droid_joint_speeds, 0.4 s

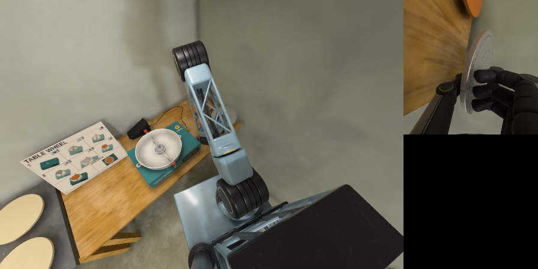R joints -2 54 -10 139 41 -73 15, 592 -250 826, 60 -72 -36, 23 -28 93, 0, tips 0 1 176, 30 14 132, 0 14 132, -30 14 132. Torso joints 485. Camera 8 174 1627, 54 -23 -81, -40 -92 0

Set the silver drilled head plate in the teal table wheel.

[-0.27, -0.25, 0.15, 0.04, 0.43, 0.11, -0.24, 1.00, 0.000, -0.004, 0.002, 0.000, 0.000, 0.000, 0.000, 0.000, 0.000, 0.000, 0.003, 0.001, 0.000]
